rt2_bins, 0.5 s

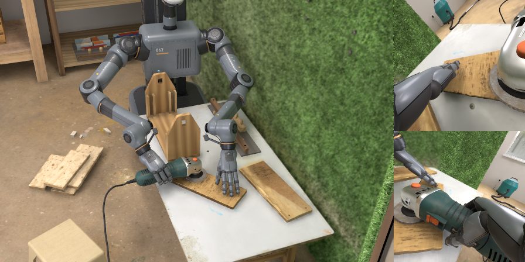R 708 -164 351, 2 32 -95, 95 28 12, 37, tips 24 13 126, 26 73 125, 6 60 124, -14 57 119. L 736 85 318, -13 1 -99, -98 12 13, 29, tips 58 -103 74, 33 -143 96, 6 -153 101, -22 -145 97. Base. Camera 2218 -427 1711, -78 20 -59, 24 97 1

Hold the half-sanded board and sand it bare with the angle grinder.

0 132 132 128 128 128 128 196 128 128 128 128 128 128 128 128 128 128 128 128 128 128 128 128 128 128 219 128 128 128 128 128 128 128 128 128 128 128 128 128 128 128
